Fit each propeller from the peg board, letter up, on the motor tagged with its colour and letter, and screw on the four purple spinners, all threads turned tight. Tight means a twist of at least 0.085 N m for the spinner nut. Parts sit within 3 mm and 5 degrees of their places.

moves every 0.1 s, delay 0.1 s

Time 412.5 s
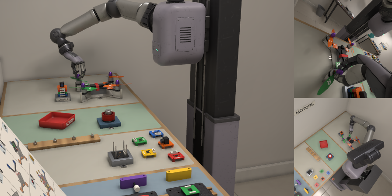C518 R423615679500600500586500448015t516526604i520553605m504553604r492536547e467541695

R501499499500501500500t498506499i499498499m501499499r500499505
R501499499500504500500t499505499m500500499r500501498
R501499499500511500500m500499500r500500498
R501499499500531500500r500500498
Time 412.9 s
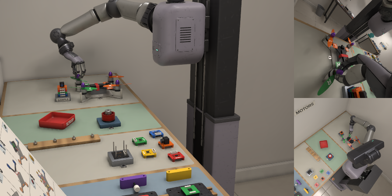C518 R423615679500600500585500447013t514526604i519552605m505553604r492534553e467541695

R501499499500553501500r500500498
R501499499500569500500t500505499
R501499499499577500500t501505499i500498500m500498500r500501498
R501499498499580500500t502506499i500497500m500497499e576552526
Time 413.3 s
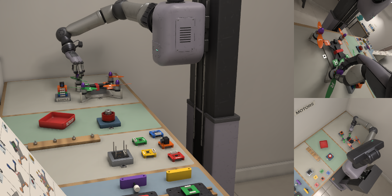C518 R423615679499600501554501416013t512527604i519552605m505553605r492534551e476544701

R501500498499581500500t503506498r500501498
R501499499499582500500t503508497m500497498
R501498500499581500500t503510497i499497499r500501498e567528503
R501498500499577501500t503510497m500497499
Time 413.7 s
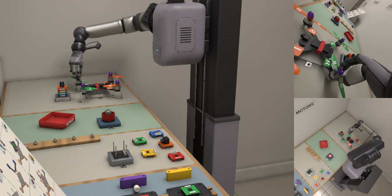C518 R423616679500600501471501404012t512527604i520551605m505552604r492535548e499560708

R501498499499572501500i499496499m500496499e543510498
R500498498499568502500i499495498e530508497
R500498498500566502500t502508498i499494498m499495498
R500499498500566501500e504514496
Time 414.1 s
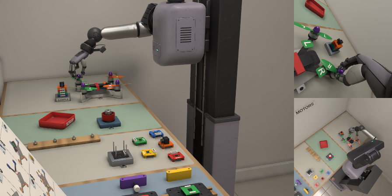C518 R423615679501600501411501455011t513529603i520552605m506553605r492536547e514564708

R500499498500570501500
R499499499500575501500
R499499498501580501500
R499499498502580501500
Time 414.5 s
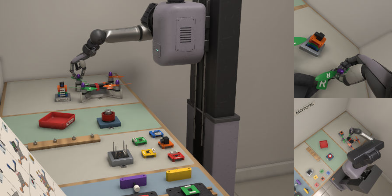C518 R423616678502600499404502527011t513529604i520552605m504553604r492536547e513568707

R500498499503574501500
R501499501503565500500
R502498503503560499500e426421480
R503498505503564499500t501505498i500496499
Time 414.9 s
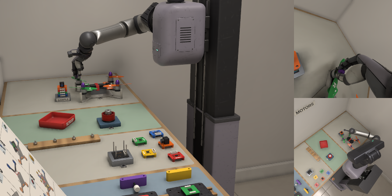C518 R422616677500600497453502588010t514531603i519551605m504555605r492536547e491558706

R503498504503569499500
R502498501503556499500m500492497
R502498499t499508498i499497499m500495498
R503498499501515499500m500495498
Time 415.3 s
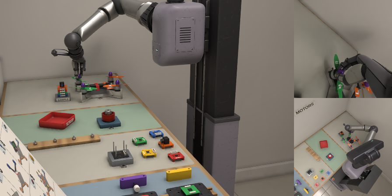C518 R422616679499600499518501598010t516528604i520550605m504552604r492536547e471536697

Rt498508498
hold
hold
Rt498507498
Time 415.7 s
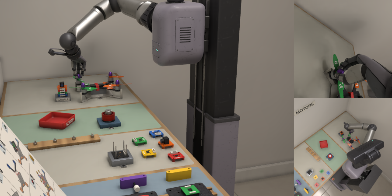C518 R422615678499600499531501595010t516529604i520550605m505552604r492536547e468534694

Rt499502499i500499499m500498499
R503498499501494499500t500499500i500501500m500501500
R502498499501486500500t500498500i500502500m500502500
R502498500501471500500t500498500i500502500m500503500e518512515
R502499501500457500500m500502500
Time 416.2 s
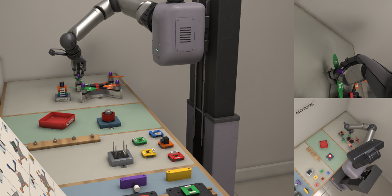C518 R423615678500600500527500596013t516527604i520552605m505553604r492536547e469534695

R501500500500448500500m500499500
R501500497500446500500e562577530
R500500495500448500500
R501499498501449501500t499500500i500501500r500500501
